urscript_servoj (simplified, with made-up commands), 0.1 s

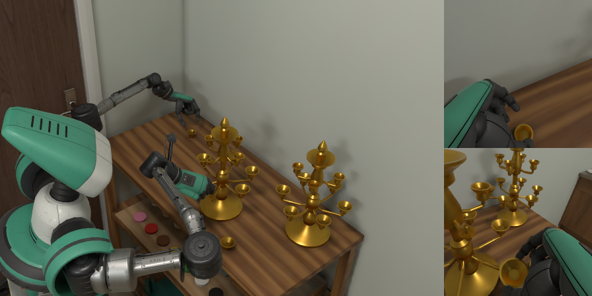R joints 111 25 -80 121 54 -108 140, 497 11 177, 37 36 -86, 72 -69 3, 28, tips 15 17 124, 15 75 125, 6 45 63, -10 42 57, -22 41 52. L joints 94 58 -70 38 116 -63 -14, 669 507 75, 8 -50 -87, -99 -11 -2, 29, tips 15 -16 124, 15 -77 125, 6 -44 74, -10 -40 66, -21 -39 59. Torso joints 156. Base. Camera -43 -1169 1336, 36 71 -61, 90 -43 4
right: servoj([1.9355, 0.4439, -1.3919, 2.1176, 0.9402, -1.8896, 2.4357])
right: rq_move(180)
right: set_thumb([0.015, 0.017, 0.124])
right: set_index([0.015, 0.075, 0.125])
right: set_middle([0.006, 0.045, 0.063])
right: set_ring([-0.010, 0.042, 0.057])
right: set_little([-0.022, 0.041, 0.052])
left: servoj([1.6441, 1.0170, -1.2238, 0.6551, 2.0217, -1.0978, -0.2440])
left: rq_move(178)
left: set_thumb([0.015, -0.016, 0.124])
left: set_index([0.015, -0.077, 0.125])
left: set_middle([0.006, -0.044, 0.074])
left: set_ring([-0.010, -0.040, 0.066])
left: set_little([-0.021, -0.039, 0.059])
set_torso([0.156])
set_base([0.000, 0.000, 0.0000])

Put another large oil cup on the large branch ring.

right: servoj([2.0770, 0.2121, -1.5088, 1.9376, 1.0604, -1.9158, 2.6389])
right: rq_move(221)
right: set_thumb([0.016, 0.024, 0.124])
right: set_index([0.015, 0.067, 0.124])
right: set_ring([-0.010, 0.041, 0.057])
right: set_little([-0.021, 0.041, 0.052])
left: servoj([1.6469, 1.0207, -1.2245, 0.6616, 2.0208, -1.0984, -0.2400])
left: set_thumb([0.015, -0.017, 0.124])
left: set_ring([-0.010, -0.041, 0.066])
set_base([0.000, 0.000, 0.0003])
